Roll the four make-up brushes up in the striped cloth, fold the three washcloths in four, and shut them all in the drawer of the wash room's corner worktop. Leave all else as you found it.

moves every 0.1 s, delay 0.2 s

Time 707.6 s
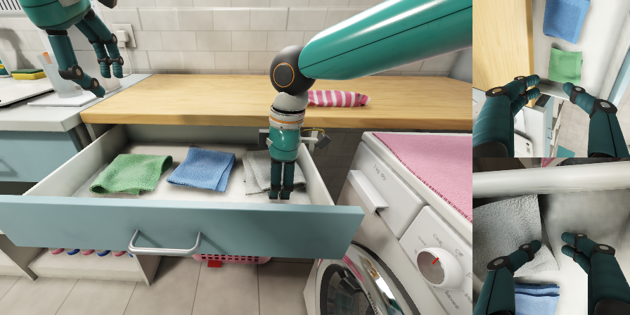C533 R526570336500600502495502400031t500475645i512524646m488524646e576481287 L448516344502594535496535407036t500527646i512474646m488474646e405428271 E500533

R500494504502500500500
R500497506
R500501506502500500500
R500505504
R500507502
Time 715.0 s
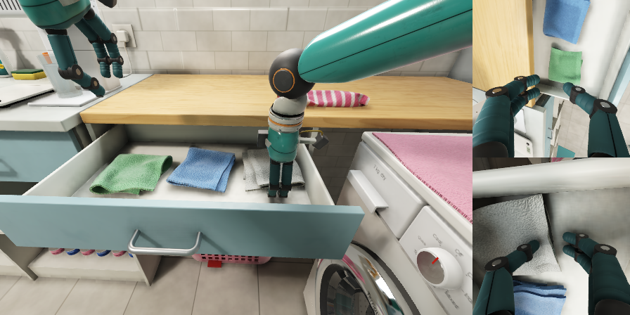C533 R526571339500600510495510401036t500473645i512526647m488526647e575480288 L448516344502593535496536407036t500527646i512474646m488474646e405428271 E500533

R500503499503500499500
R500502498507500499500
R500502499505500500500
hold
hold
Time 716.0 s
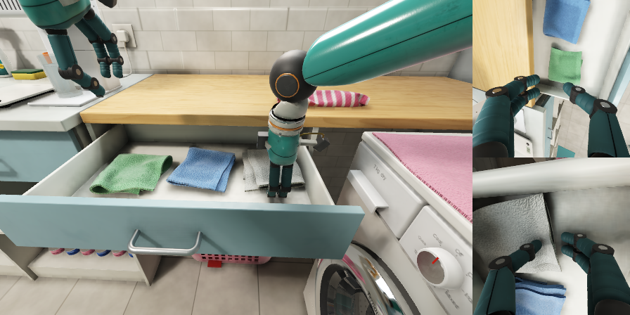C533 R526571339500599516495516401029t500477646i512523647m488523647e578479288 L448516344502593535496536407036t500527646i512474646m488474646e405428272 E500533

R501503502503500499500t500506499i500495500m500495500
R500502502504500500500t500506499i500495500m500495500
R501502502505500500500t500506499i500495500m500496500
R501502502506500500500t500505500i500496500m500496500
R501502502506500499500t500505500i500495500m500496500
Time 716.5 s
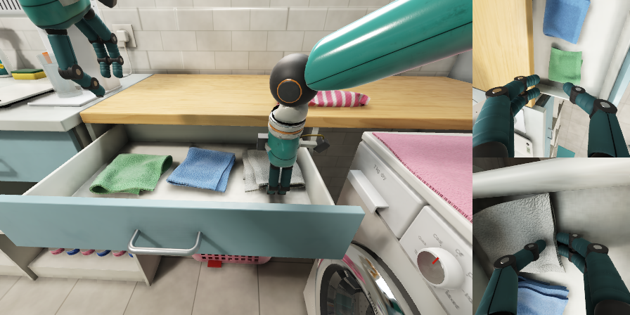C533 R526571340501597523495523403014t500484646i512515646m488516646e578479287 L448516344502593535496535407036t500527646i512474646m488474646e405428271 E500533

R501502502505501499500t500505500i500496500m500496500e499496500
R500501502503501500500t500506500i500495500m500496500
Rt500506499i500495500m500496500
R501501500499500500500t500506500i500495500m500496501
Rt500502499i500494499m500495500
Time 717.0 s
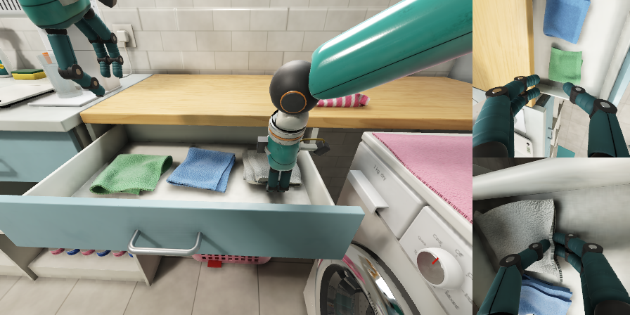C533 R526571342502595531495531405004t500490646i512511647m488511646e579477288 L448516344502593536496536407036t500527646i512474646m488474646e405428271 E500533

Ri500494499m500494500
Ri500493499m500493499
Rm500493499
Rt500505498i500497498m500496498
Rt500511496i500494497m500493497
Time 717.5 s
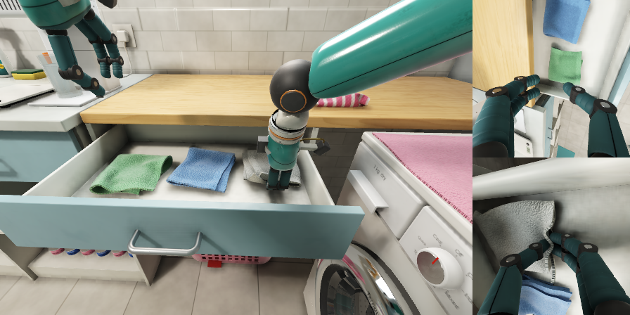C533 R526571341501595530495530405000t500489647i512506647m488506648e579477288 L448516344502593535496536407036t500527646i512474646m488474646e405428271 E500533

Rt500516493i500490495m500490495
Rt500517492i500489495m500488494
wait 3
R500500500
hold
R500498500501500500500
R500495501502500500500
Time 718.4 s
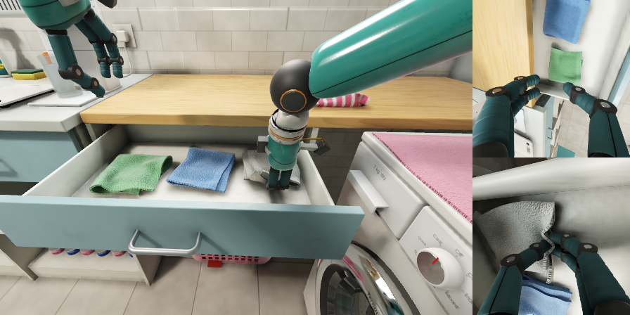C533 R526571341502595530495530405000t500490646i512505647m488505647e579477287 L448516344502593535496536407036t500527646i512474646m488474646e405428271 E500533

R500494501502500500500
R500494501502500500500
R500494501502500500500
R500494500502500500500
R500494501502500500500
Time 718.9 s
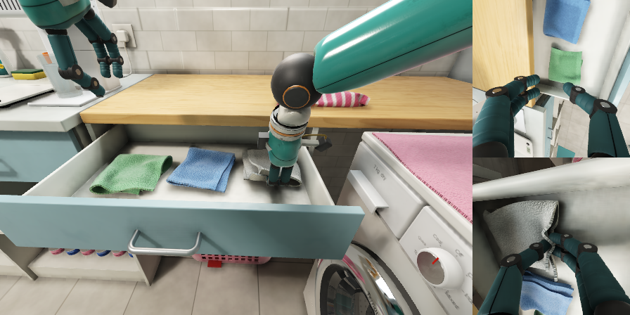C533 R526568342502594533495533406000t500491646i512505647m488505647e580476288 L448516344502593535496536407036t500527646i512474646m488474646e405428271 E500533

R500494501502500500500
R500493502502500500500
R500493503502500500500m500489495
R499493504503500500500
R499493504503500500500
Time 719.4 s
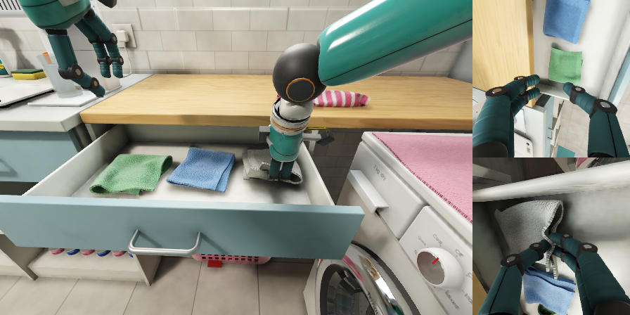C533 R527565343502593537495537407000t500490646i512505647m488505647e581473288 L448516344502593535496536407036t500527646i512474646m488474646e405428271 E500533

R500493504503500500500
R500493504503500500500
R500493504502500499500
R500493504502500499500
R500493505503500500500
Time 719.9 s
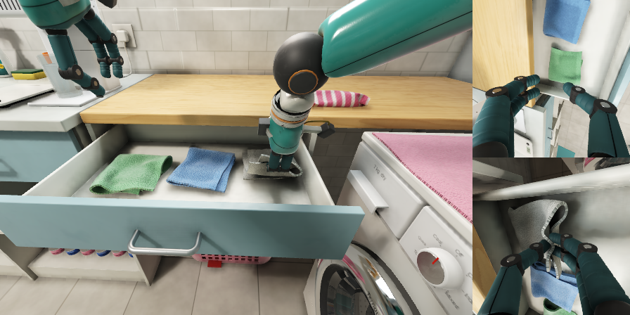C533 R526561345502591542495542409000t500490646i512505647m488505647e582471288 L448516344502593535496536407036t500527646i512474646m488474646e405428271 E500533

R501493505503500500500
R500494505503500500500
R500495506503500500500
R500495506503500500500
R500495506503500500500
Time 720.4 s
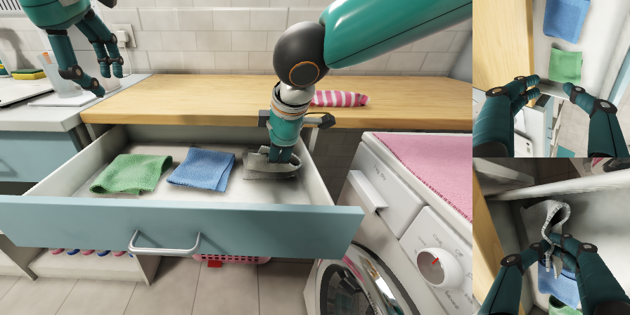C533 R526557347502589546496546411000t500490646i512505647m488505647e582469288 L448516344502593535496536407036t500527646i512474646m488474646e405428271 E500533

R500495506503500500500
R500495507503500500500
R500495507503500500500
R499496507
R499496506502500500500
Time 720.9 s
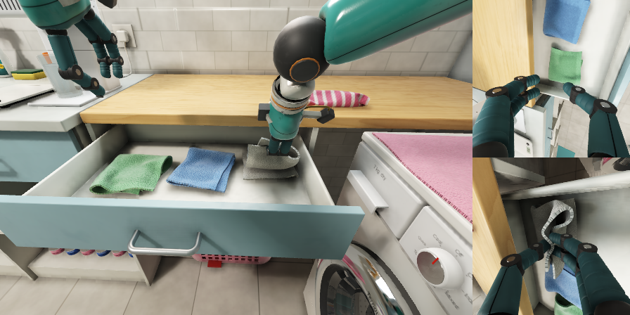C533 R526554352502586551496552414000t500490646i512505647m488505647e582468288 L448516344502593535496536407036t500527646i512474646m488474646e405428271 E500533

R500496505503500500500
R501497504
R500498502
hold
hold
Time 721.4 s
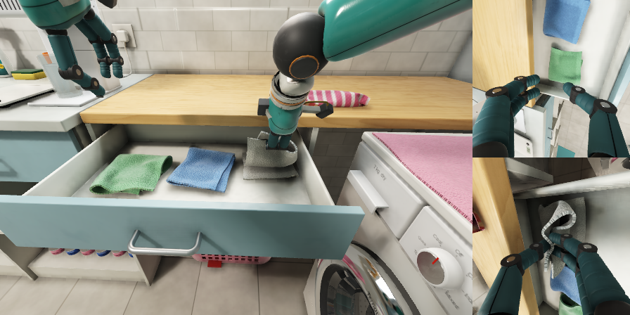C533 R526552354502584554496555416000t500490646i512505647m488505647e582468288 L448516344502593535496536407036t500527646i512474646m488474646e405428271 E500533

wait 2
R500501499
R500503498499500500500
R501506496496500500500
R500508494494500500500
R500510493493500500500
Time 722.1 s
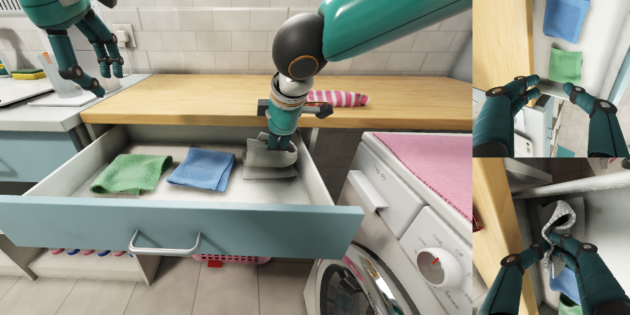C533 R526553354502585553496553416000t500490646i512505647m488505647e582468288 L448516344502593535496536407036t500527646i512474646m488474646e405428271 E500533

R501511492493500500500
R501510493493500500500
R500510494493500500500
R500510495492500501500
R500510497492500501500t500515493
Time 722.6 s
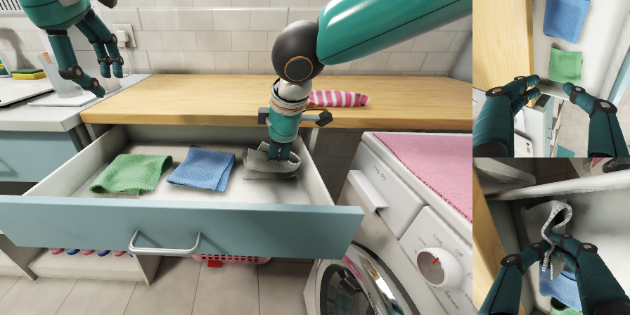C533 R526558350502591542496542409000t500491646i512505647m488505647e581470288 L448516344502593535496535407036t500527646i512474646m488474646e405428271 E500533

R500510498492500500500
R500511498492500500500e491506501
R500511498492500500500e491506501
R500510499493500500500e492508500
R500509499494500501500e492509499
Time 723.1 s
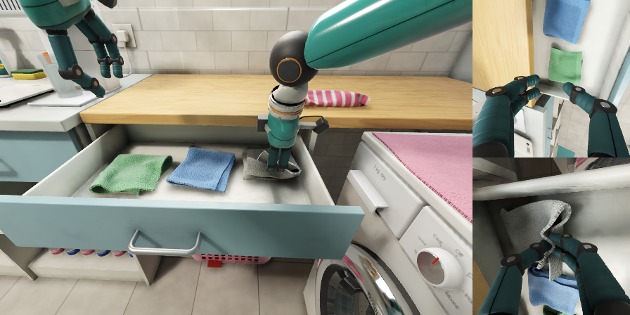C533 R526564348502596528495528404000t500491646i512505647m488505647e577474288 L448516344502593535496535407036t500527646i512474646m488474646e405428271 E500533

R500507501494500501500e492508499
R500507501495500500500
R500509501496500500500
R500506503497500500500
R500507502497500500500
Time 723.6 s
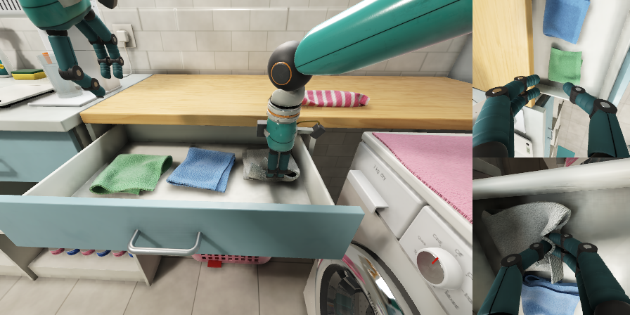C533 R526568348501599517495517402000t500491646i512505647m488505647e573479288 L448517344502594535496535407036t500527646i512474646m488474646e405429272 E500533

R501506501497500500500
R501506500
hold
R501506498
R500506495
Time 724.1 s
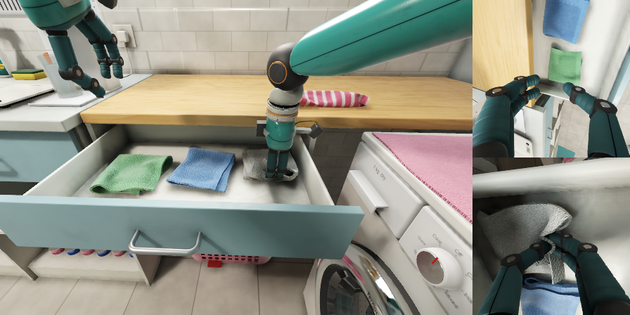C533 R526569349501599513495513401000t500491646i512505647m488505647e569481288 L448516344502593535496535407036t500527646i512474646m488474646e405429272 E500533

R500505492
R500505489
R500505488
R500505488
R500505489
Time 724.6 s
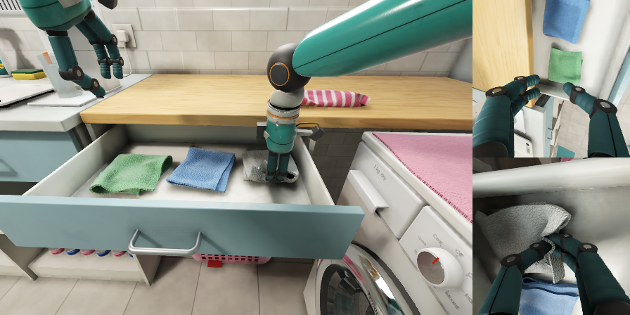C533 R526569346501599513495513401000t500491646i512505647m488505647e572480288 L448517344502594535496535407036t500527646i512474646m488474646e405429272 E500533

R500505489
R501505488
R501505488
R500505488
R500505488
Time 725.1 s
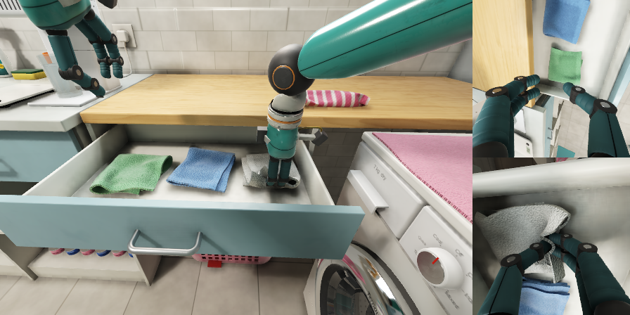C533 R526569341501599513495513401000t500491646i512505647m488505647e575479288 L448516344502594535496535407036t500527646i512474646m488474646e405428272 E500533

R500505488
R500505489
R500505490
R501505492
R501505494
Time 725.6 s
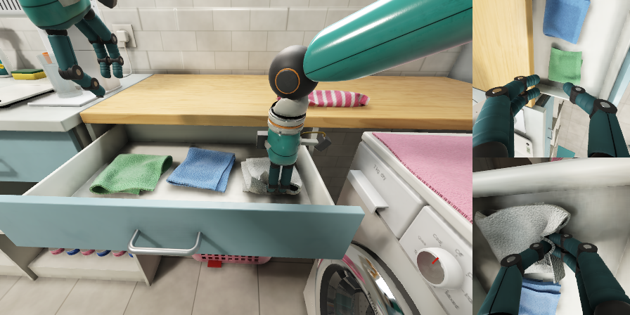C533 R526570336501599513495513401000t500491646i512505647m488505647e578477288 L448516344502593535496535407036t500527646i512474646m488474646e405428271 E500533

hold
hold
R501504497
R501503497500500500500
R501500498e500496500
R501497500501500500500
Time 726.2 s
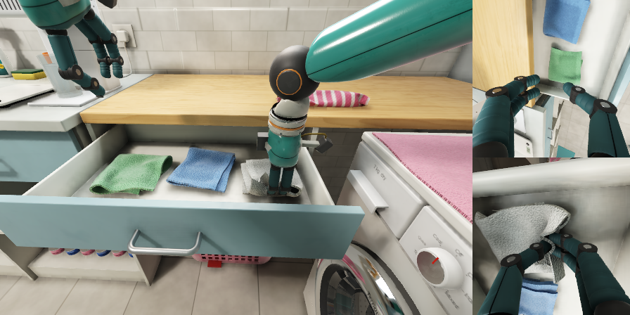C533 R525569334501599513495513401000t500491646i512505647m488505647e579477288 L448516344502593535496535407036t500527646i512474646m488474646e405428271 E500533

R500495501502500500500
R500493501502500500500
R500492502503500500500
R500492502503500500500
R500491502502500500500
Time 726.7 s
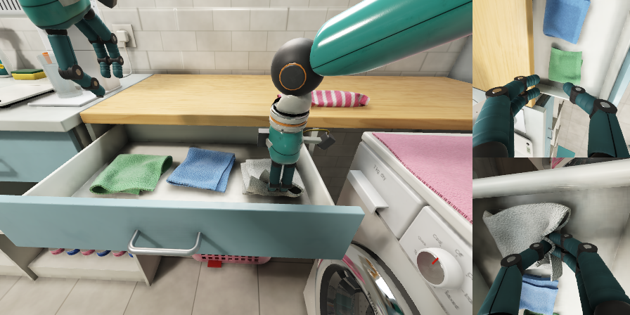C533 R526567335500599516495516401000t500491646i512505647m488505647e580474288 L448516344502593536496536407036t500527646i512474646m488474646e405428271 E500533

R500490503503500499500
R500490504504500499500
R500489504504500500500
R501488506504500500500
R500488506504500500500
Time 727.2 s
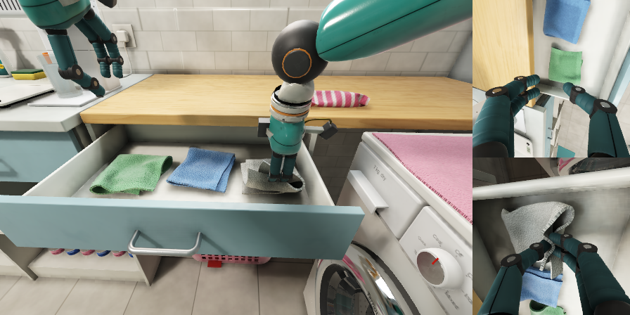C533 R526561336501597523495523403000t500491646i512505647m488505647e581471288 L447516344502593536496536407036t500527646i512474646m488474646e405428271 E500533

R500488506505500500500
R500488506505500500500
R500488506504500500500
R500488506504500500500
R500489506505500499500
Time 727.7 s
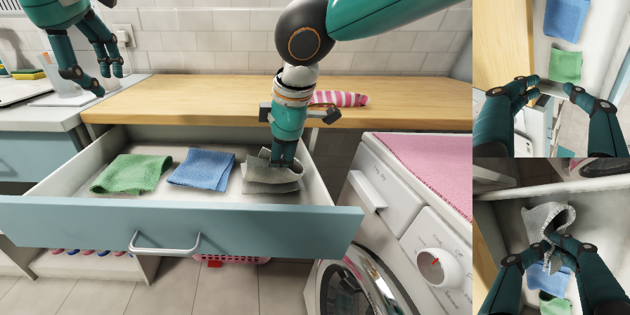C533 R526554340501595531495531405000t500491646i512505647m488505647e583466287 L448516344502593536496536407036t500527646i512474646m488474646e405428271 E500533

R501489507505500499500
R501490509504500500500e499492501
R500490509504500500500
R500491509504500500500
R500491510505500500500
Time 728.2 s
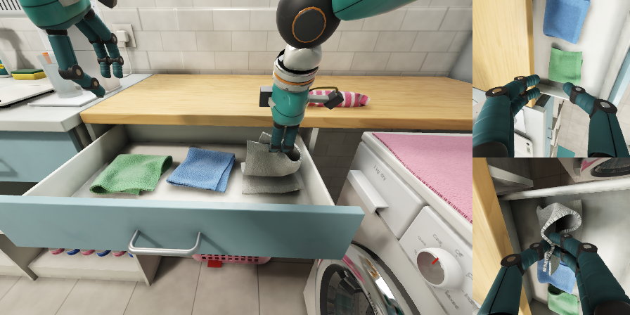C533 R526548344502592539496539408000t500491646i512504647m488505647e584462287 L448516344502593535496535407036t500527646i512474646m488474646e405428271 E500533

R500491510505500500500
R501491510504500500500
R501491510504500500500
R500492510505500499500
R500493510505500499500
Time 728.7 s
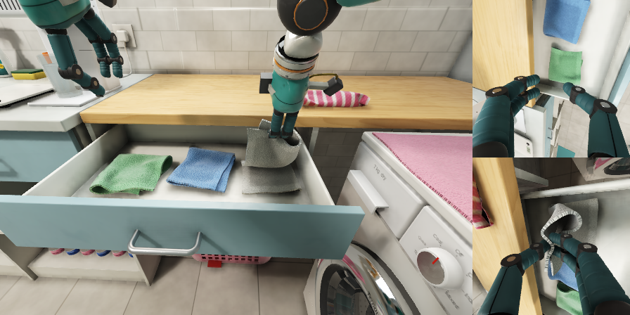C533 R526542350502588547496547412000t500491646i512504647m488505647e584460287 L448516344502593536496536407036t500527646i512474646m488474646e405428271 E500533

R500495510504500500500
R501497511504500500500
R501499510504500500500
R500499510504500500500
R500499510504500500500
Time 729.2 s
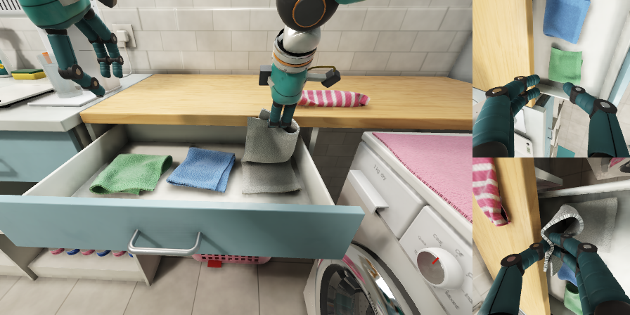C533 R526539355502585553496553415000t500491646i512504647m488505647e583459288 L448516344502593535496536407036t500527646i512474646m488474646e405428271 E500533

R500499510505500500500
R500500508504500500500
R500500506
R501500503501500500500
R500500501
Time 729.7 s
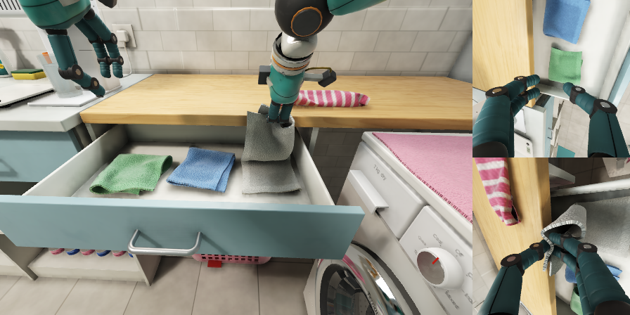C533 R526539361502580560496560420000t500491646i512504647m488505647e582461288 L448516344502593535496536407036t500527646i512474646m488474646e405428271 E500533

hold
R500500500
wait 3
R500499500
R500498501
R500496502
R500494502
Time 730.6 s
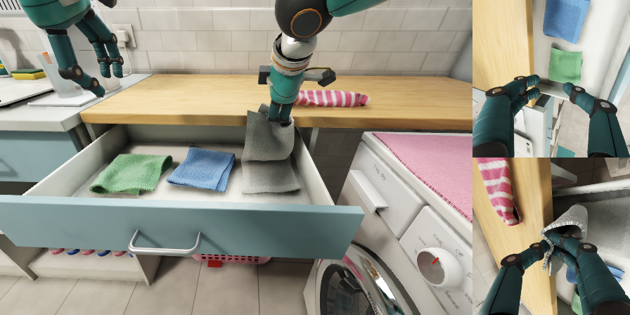C533 R527539362502580560496560420000t500491646i512504647m488505647e582461288 L448516344502593535496536407036t500527646i512474646m488474646e405428271 E500533

R500493502
R500492502
R500492502
R500492502
R500493502
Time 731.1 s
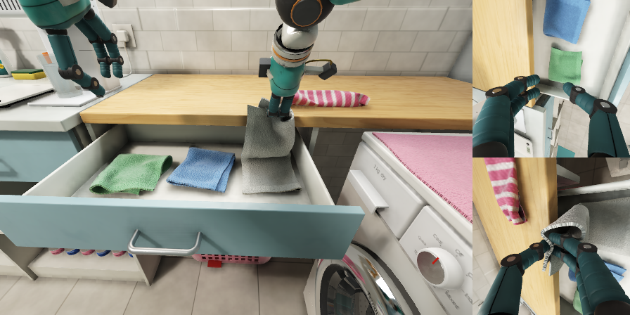C533 R527535363502580560496560420000t500491646i512504647m488505647e582459288 L448516344502593535496536407036t500527646i512474646m488474646e405428271 E500533

R500492503
R500493503
R500494502
R500496501
R500497501
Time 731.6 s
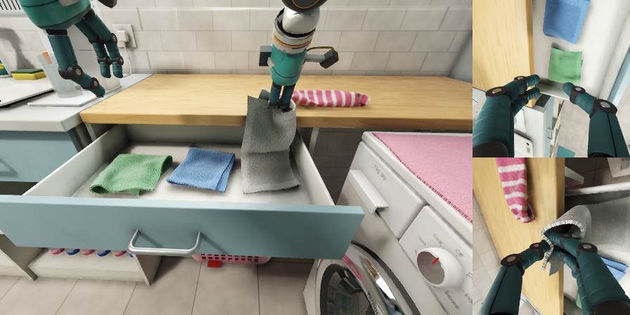C533 R527531364502580560496560420000t500491646i512504647m488505647e582457288 L448516344502593535496536407036t500527646i512474646m488474646e405428271 E500533

hold
hold
hold
R500501500
R500502499
R499506498
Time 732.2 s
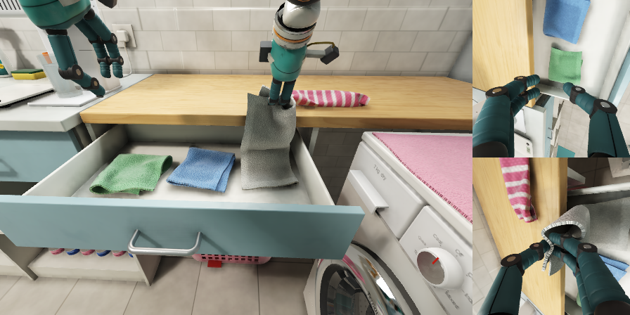C533 R527530364502580560496560420000t500491646i512504647m488505647e582456288 L448516344502593535496535407036t500527646i512474646m488474646e405428271 E500533

R500509498
R500510498
R500510498
R500511498
R500511498e497503501
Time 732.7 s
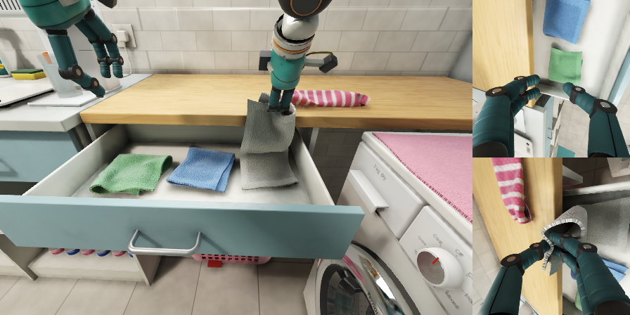C533 R527533364502580560496560420000t500491646i512504647m488505647e582458288 L448516344502593535496535407036t500527646i512474646m488474646e405428271 E500533

R500511498501500500500
R500511498
R500512498501500500500
R500511499
R500511499501500500500
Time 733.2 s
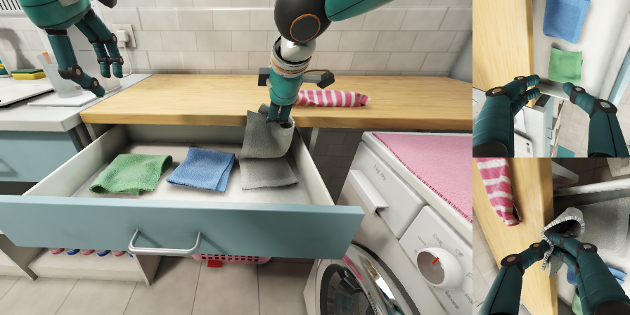C533 R527540362502579561496561421000t500491646i512504647m488505647e581461288 L448516344502593535496535407036t500527646i512474646m488474646e405428271 E500533

R500511498502500500500
R500511498
R500510497
R500509496499501499500
R500508494497501500500
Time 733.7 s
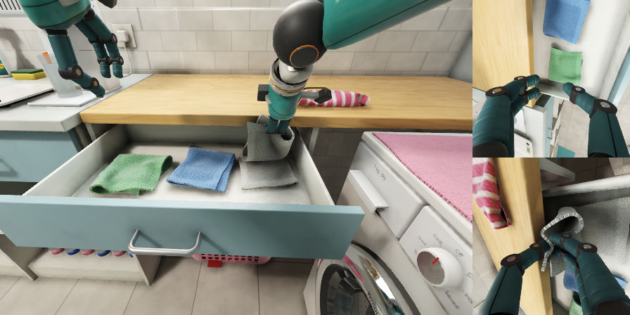C533 R526546362502578563496563422000t500491646i512504647m488505647e581465288 L448516344502593535496535407036t500527646i512474646m488474646e405428271 E500533

R500508493497500500500
R500508492497500500500
R500508492496500500500
R500507492496500500500
R500507492496500500500
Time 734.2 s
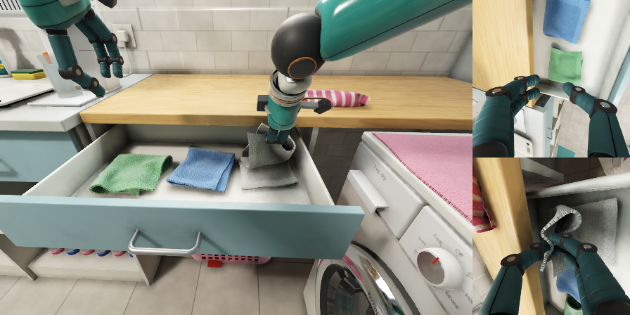C533 R526551358503581559496559419000t500491646i512504647m488505647e580467288 L448516344502593535496535407036t500527646i512474646m488474646e404428271 E500533

R500507492496500500500
R499507492496500501500
R499508493496500501500
R500507493496500500500
R500507493496500500500
